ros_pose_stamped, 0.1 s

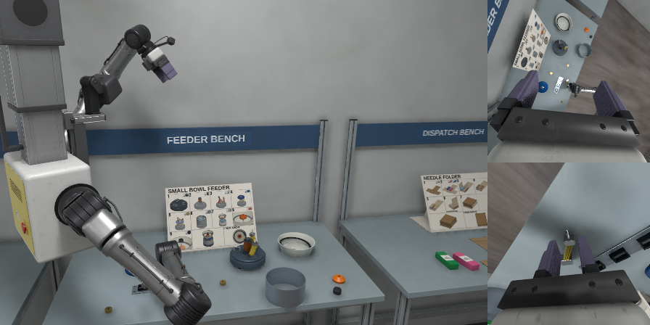R 305 -187 50, 0 0 -100, -41 91 0, 32. L 470 45 803, 50 -32 -80, -27 -94 20, 94. Base. Camera -278 -1267 922, 62 72 -29, 76 -65 2
right_pose: {position: {x: 0.3050, y: -0.1875, z: 0.0498}, orientation: {x: 0.210, y: -0.978, z: 0.001, w: 0.002}}
right_gripper: {position: 0.0317}
left_pose: {position: {x: 0.4697, y: 0.0453, z: 0.8031}, orientation: {x: 0.944, y: -0.102, z: 0.281, w: 0.137}}
left_gripper: {position: 0.0940}
base: {forward: 0.0000, left: 0.0000, turn_left: 0.000}

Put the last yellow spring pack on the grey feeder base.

right_pose: {position: {x: 0.3060, y: -0.1874, z: 0.0433}, orientation: {x: 0.211, y: -0.978, z: 0.001, w: 0.002}}
